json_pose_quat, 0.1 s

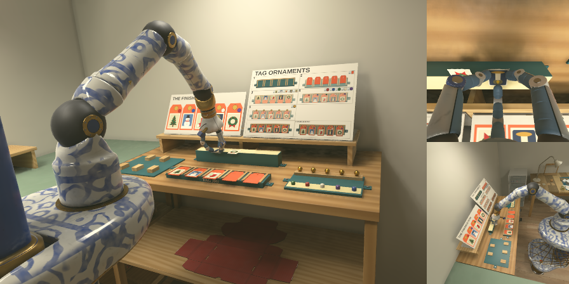R 688 -4 916, 29 0 -96, 49 86 14, 28, tips 0 -23 146, 20 13 146, -16 10 145. Base. Camera -402 -580 1248, 85 46 -24, 46 -89 -9
{"arm": {"position": [0.688, -0.004, 0.916], "rotation": [0.141, 0.260, 0.954, 0.036], "gripper": 0.028, "thumb": [0.000, -0.023, 0.146], "index": [0.020, 0.013, 0.146], "middle": [-0.016, 0.010, 0.145]}, "base": [0.000, 0.000, 0.000]}

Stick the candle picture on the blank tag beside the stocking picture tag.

{"arm": {"position": [0.687, -0.006, 0.922], "rotation": [0.142, 0.261, 0.954, 0.036], "gripper": 0.013, "thumb": [0.000, -0.022, 0.146], "index": [0.016, 0.010, 0.145]}, "base": [0.000, 0.000, -0.001]}
